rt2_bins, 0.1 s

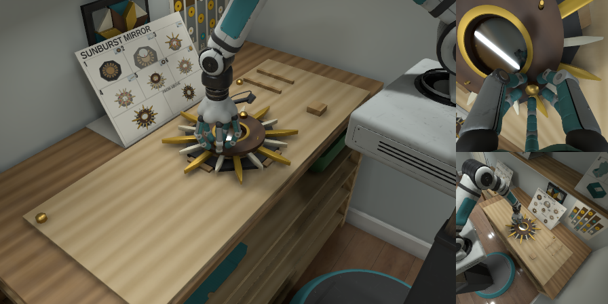R 538 184 66, 0 0 -100, -23 97 0, 39, tips 0 -28 147, 26 -8 147, 16 22 147, -17 23 147, -26 -9 147. Base. Camera -102 817 743, 54 -57 -62, -72 -69 1

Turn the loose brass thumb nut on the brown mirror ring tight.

0 128 128 128 127 127 168 191 128 128 128 128 128 128 128 128 128 128 128 128 128 128 128 128 128 128
